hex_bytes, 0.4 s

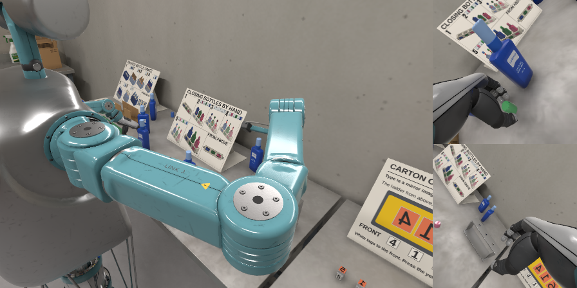R 192 401 592, 0 100 1, 49 -1 87, 48, tips 15 16 125, 22 78 126, 4 78 125. L -407 681 1192, 0 100 -1, -91 0 -42, 35, tips 15 -22 125, 21 -72 126, 4 -72 126. Base. Camera 708, 2 50 87, 100 -5 0

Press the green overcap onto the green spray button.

800800800800800800817800800800800800800800800800800800800800800800C2B8007B07FD80085E8008008507FF800800800
